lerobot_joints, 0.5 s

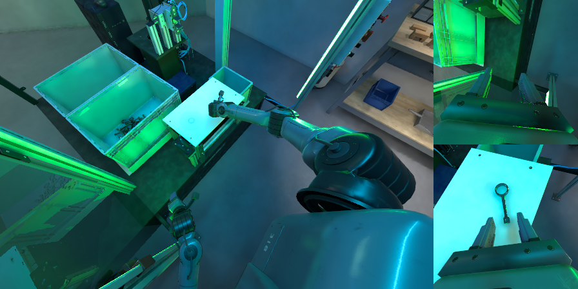R joints 25 40 -37 54 -9 -54 -81, 550 -587 52, 28 -59 -76, -90 -44 0, 48. L joints 0 16 -57 104 25 -61 113, 386 -12 103, 52 -21 -82, -82 15 -56, 59. Torso joints 545. Base. Camera 194 -50 895, 24 -34 -91, -82 -57 0
{"right_j1.pos": 25.0, "right_j2.pos": 39.6, "right_j3.pos": -37.3, "right_j4.pos": 53.6, "right_j5.pos": -8.9, "right_j6.pos": -54.1, "right_j7.pos": -81.0, "right_grip.pos": 51, "left_j1.pos": -0.1, "left_j2.pos": 15.5, "left_j3.pos": -56.6, "left_j4.pos": 104.4, "left_j5.pos": 24.9, "left_j6.pos": -60.9, "left_j7.pos": 112.5, "left_grip.pos": 63, "t1.pos": 544.7, "forward.pos": 0.0, "left.pos": 0.0, "turn_left.pos": 0.0}

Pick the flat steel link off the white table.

{"right_j1.pos": 30.6, "right_j2.pos": 34.6, "right_j3.pos": -41.5, "right_j4.pos": 38.1, "right_j5.pos": -5.7, "right_j6.pos": -44.9, "right_j7.pos": -83.8, "right_grip.pos": 51, "left_j1.pos": -0.1, "left_j2.pos": 15.5, "left_j3.pos": -56.6, "left_j4.pos": 104.4, "left_j5.pos": 24.8, "left_j6.pos": -60.9, "left_j7.pos": 112.6, "left_grip.pos": 63, "t1.pos": 544.8, "forward.pos": -0.1, "left.pos": 0.0, "turn_left.pos": 0.0}
